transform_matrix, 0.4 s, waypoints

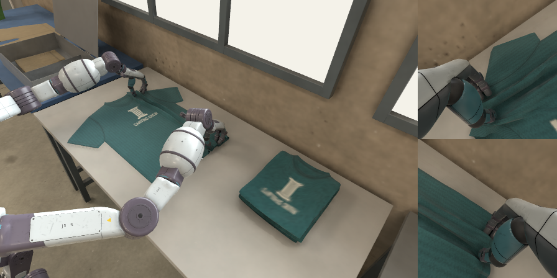R 1025 -308 822, 0 0 -100, 100 -3 0, 34, tips 21 30 153, 30 85 155, 6 84 155. L 1049 296 822, 0 0 -100, -100 4 0, 33, tips 21 -31 153, 30 -84 155, 6 -84 154. Base. Camera 294 -903 1709, 56 48 -68, 67 -74 3
right matrix: 0.033 0.999 0.001 1.025 0.999 -0.033 -0.004 -0.308 -0.004 0.002 -1.000 0.822; gripper: 0.034; thumb: 0.021 0.030 0.153; index: 0.030 0.085 0.155; middle: 0.006 0.084 0.155
left matrix: -0.038 -0.999 -0.001 1.049 -0.999 0.038 -0.002 0.296 0.002 0.001 -1.000 0.822; gripper: 0.033; thumb: 0.021 -0.031 0.153; index: 0.030 -0.084 0.155; middle: 0.006 -0.084 0.154
base: 0.000 0.000 0.000

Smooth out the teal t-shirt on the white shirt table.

right matrix: 0.033 0.999 0.000 1.026 0.999 -0.033 -0.004 -0.308 -0.004 0.000 -1.000 0.818; gripper: 0.000; thumb: 0.024 0.061 0.144; index: 0.030 0.067 0.149; middle: 0.006 0.075 0.151
left matrix: -0.038 -0.999 -0.004 1.049 -0.999 0.038 -0.001 0.296 0.001 0.004 -1.000 0.818; gripper: 0.001; thumb: 0.024 -0.059 0.146; index: 0.029 -0.067 0.150; middle: 0.006 -0.076 0.152
